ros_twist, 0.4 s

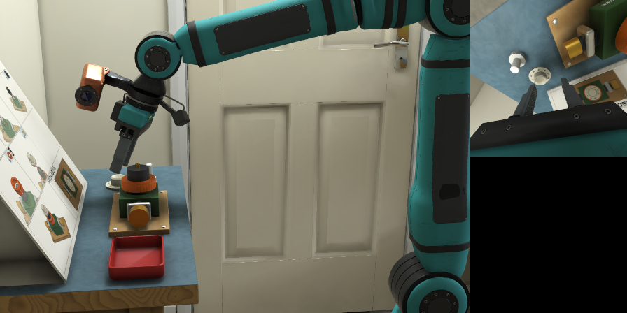R 676 133 935, 36 8 -93, -7 100 6, 48. Camera 245 1360 1344, 16 -94 -30, -99 -16 0

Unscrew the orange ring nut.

twist: {linear: {x: -0.067, y: 0.110, z: 0.074}, angular: {x: 0.10, y: 0.38, z: -0.57}}
gripper: {position: 0.073}
